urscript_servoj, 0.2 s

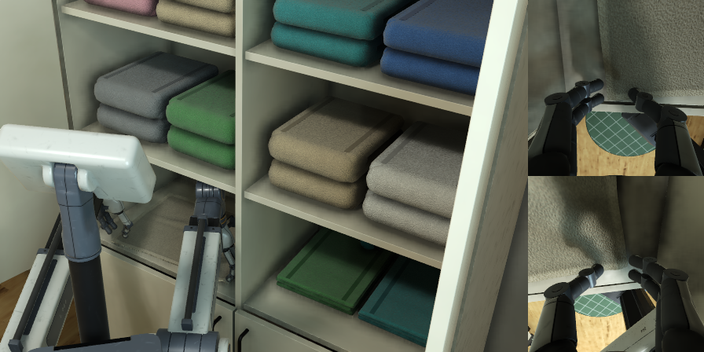R joints 16 110 16 -8 -111 117, 430 -308 892, -6 -11 -99, -70 -70 12, 34, tips 0 -26 145, 12 25 146, -12 25 147. L joints -17 104 211 5 -94 63, 669 -41 895, 13 -13 -98, -70 -71 0, 34, tips 0 26 146, 12 -25 147, -12 -25 147. Torso joints 472. Camera -979 -85 2026, 84 -20 -51, -21 -98 2
servoj([0.2738, 1.9145, 0.016, -0.1318, -1.9429, 2.0348]) # right
rq_move(185) # right
set_thumb([0.000, -0.026, 0.145]) # right
set_index([0.012, 0.025, 0.146]) # right
set_middle([-0.012, 0.025, 0.147]) # right
servoj([-0.2971, 1.8072, 0.211, 0.0847, -1.6426, 1.0993]) # left
rq_move(186) # left
set_thumb([0.000, 0.026, 0.146]) # left
set_index([0.012, -0.025, 0.147]) # left
set_middle([-0.012, -0.025, 0.147]) # left
set_torso([0.472])

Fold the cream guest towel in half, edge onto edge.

servoj([0.2873, 1.9128, 0.015, -0.1187, -1.9375, 2.0091]) # right
rq_move(186) # right
set_thumb([0.000, -0.027, 0.145]) # right
set_index([0.012, 0.026, 0.146]) # right
set_middle([-0.012, 0.026, 0.147]) # right
servoj([-0.3015, 1.8040, 0.216, 0.0706, -1.6637, 1.1197]) # left
